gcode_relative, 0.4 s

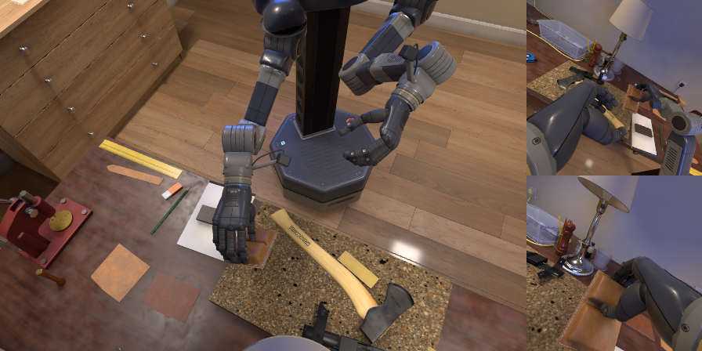R 632 -495 910, 52 -7 -85, 74 -46 49, 51, tips 16 13 125, 21 79 125, 4 80 125, -12 78 121, -28 77 109. L 522 -224 1022, -23 -86 -46, -97 22 8, 42, tips 14 -18 124, 21 -76 125, 4 -75 125, -13 -76 122, -28 -78 109. Camera 907 -488 1633, -52 10 -85, 30 95 -8

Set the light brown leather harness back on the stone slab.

T1 G91 G1 X29.3 Y-19.6 Z-34.4 A5.7 B14.7 C-2.8 S36.1
T1 M100 (thumb) -0.9 0.1 -0.9
T1 M100 (ring) -0.4 1.3 0.5
T2 G91 G1 X0.0 Y0.0 Z0.0 A0.0 B0.0 C0.0 S42.1
